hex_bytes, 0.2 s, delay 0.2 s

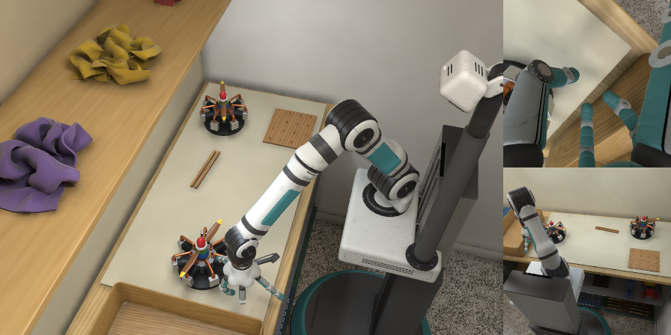R -29 1372 763, 0 100 0, -57 0 -82, 44, tips 0 -30 146, 112 -36 130, 18 24 146, -18 24 146, -113 -37 129. Base. Camera 1487, 0 74 67, 100 0 0

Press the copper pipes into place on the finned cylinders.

7EA7B180A800800800B86800800800800800800800800800800800800800800800800800800
